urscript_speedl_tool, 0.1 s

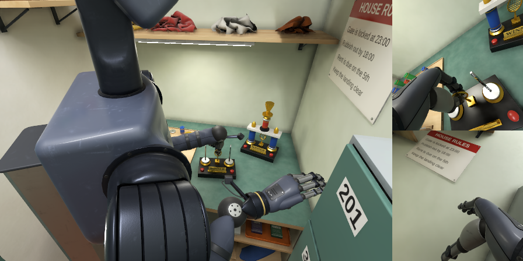R 293 464 379, 81 54 22, 52 -84 14, 96, tips 15 -12 123, 21 106 124, 4 106 125, -13 107 122, -28 104 102. L 109 690 831, -1 100 2, -2 2 -100, 0, tips 16 -40 124, 24 -53 125, 7 -54 125, -10 -43 56, -22 -41 51. Base. Camera 1602, -1 55 83, 100 1 0

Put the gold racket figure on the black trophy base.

speedl(in_tool([0.000, 0.000, 0.000, 0.00, 0.00, 0.00]), a=5) # right
rq_move(0) # right
set_thumb([0.000, 0.000, 0.000]) # right
set_index([0.000, 0.000, 0.000]) # right
set_middle([0.000, 0.000, 0.000]) # right
set_ring([0.000, 0.000, 0.000]) # right
set_little([0.000, 0.000, 0.000]) # right
speedl(in_tool([0.000, 0.000, 0.011, 0.00, 0.00, 0.00]), a=5) # left
rq_move(255) # left
set_thumb([0.000, 0.000, 0.000]) # left
set_index([0.000, 0.000, 0.000]) # left
set_middle([0.000, 0.000, 0.000]) # left
set_ring([0.000, 0.000, 0.000]) # left
set_little([0.000, 0.000, 0.000]) # left
set_base([0.000, 0.000, 0.00])
